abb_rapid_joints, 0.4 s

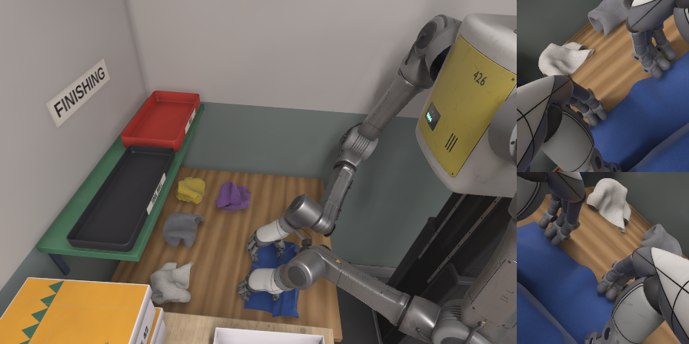R joints 15 12 -67 84 -15 -62 69, 475 17 23, -3 -1 -100, 99 15 -3, 56, tips 13 14 134, 25 87 136, 7 86 136, -11 87 132. L joints -2 15 -37 94 -9 -52 35, 483 147 22, -3 0 -100, -99 16 3, 60, tips 12 -13 134, 25 -89 135, 7 -89 136, -11 -89 131. Torso joints 937. Base. Camera 495 572 885, 3 -75 -66, -100 -8 4
T_ROB_R: MoveAbsJ [15.2,12.3,-66.7,83.9,-14.7,-62.3,69.5], vmax, fine, tool0;
T_ROB_R: g_MoveTo 55.9;
T_ROB_R: Set_thumb [12.6,14.4,134.2];
T_ROB_R: Set_index [25.0,86.6,135.6];
T_ROB_R: Set_middle [6.6,86.4,135.5];
T_ROB_R: Set_ring [-11.2,87.0,131.7];
T_ROB_L: MoveAbsJ [-2.1,14.9,-37.2,93.6,-8.8,-52.3,35.2], vmax, fine, tool0;
T_ROB_L: g_MoveTo 60.2;
T_ROB_L: Set_thumb [12.4,-12.7,134.0];
T_ROB_L: Set_index [24.6,-89.2,135.5];
T_ROB_L: Set_middle [6.8,-89.1,135.6];
T_ROB_L: Set_ring [-11.4,-89.1,131.2];
Set_torso [936.9];
Set_base [0.0,0.0,0.0];

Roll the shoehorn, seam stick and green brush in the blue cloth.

T_ROB_R: MoveAbsJ [15.1,12.1,-66.7,82.4,-15.1,-61.1,69.9], vmax, fine, tool0;
T_ROB_R: g_MoveTo 55.7;
T_ROB_R: Set_thumb [12.8,14.8,134.4];
T_ROB_R: Set_index [24.9,86.6,136.1];
T_ROB_R: Set_middle [6.6,86.6,135.6];
T_ROB_R: Set_ring [-11.1,87.2,131.7];
T_ROB_L: MoveAbsJ [-2.0,14.6,-37.1,92.2,-9.1,-51.1,35.4], vmax, fine, tool0;
T_ROB_L: g_MoveTo 59.9;
T_ROB_L: Set_thumb [12.6,-13.4,134.0];
T_ROB_L: Set_index [24.7,-89.5,135.4];
T_ROB_L: Set_middle [6.8,-89.1,135.7];
T_ROB_L: Set_ring [-11.4,-89.3,131.2];
